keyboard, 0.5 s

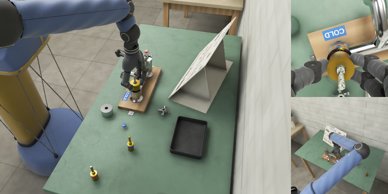R -74 778 833, 0 100 1, 59 -1 80, 32, tips 0 -28 176, 15 27 177, -15 27 178. Base. Camera 894, -3 72 69, 100 3 0

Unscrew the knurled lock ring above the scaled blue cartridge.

> d3 s1 k1 q50 x15 thumb 0 2 0 middle 0 -1 0
